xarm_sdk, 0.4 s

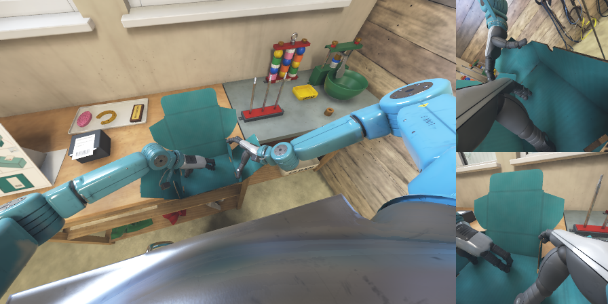R 397 -112 75, 2 68 -73, 100 -6 -4, 96, tips 15 -36 106, 21 130 107, 4 131 108. L 409 21 14, 11 -2 -99, -5 100 -2, 96, tips 15 13 123, 21 -106 124, 5 -104 125. Base. Head -15 57. Camera 101 -18 609, 52 -14 -84, -27 -96 0
right.set_servo_cartesian([396.6, -112.1, 75.0, -177.0, -43.1, 84.2])
right.set_gripper_position(850)
right.move_thumb(15.2, -36.3, 106.0)
right.move_index(21.5, 130.1, 107.0)
right.move_middle(4.0, 131.1, 108.2)
left.set_servo_cartesian([408.6, 21.5, 14.3, -178.7, 6.5, -177.0])
left.set_gripper_position(850)
left.move_thumb(15.0, 12.8, 122.8)
left.move_index(21.2, -105.5, 124.3)
left.move_middle(4.8, -103.7, 124.6)
base.move(0.0, 0.0, 0.0)
head.move(-15.4, 57.2)

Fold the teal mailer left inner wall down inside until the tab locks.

right.set_servo_cartesian([379.6, -111.9, 71.9, -176.2, -42.7, 83.8])
right.set_gripper_position(848)
right.move_thumb(14.6, -36.1, 106.8)
right.move_index(21.1, 129.9, 107.4)
right.move_middle(4.2, 130.5, 108.5)
left.set_servo_cartesian([408.1, 24.3, 3.5, -180.4, 6.0, -177.1])
left.move_thumb(15.5, 11.5, 123.0)
left.move_index(21.2, -105.5, 124.4)
left.move_middle(2.8, -110.7, 125.7)
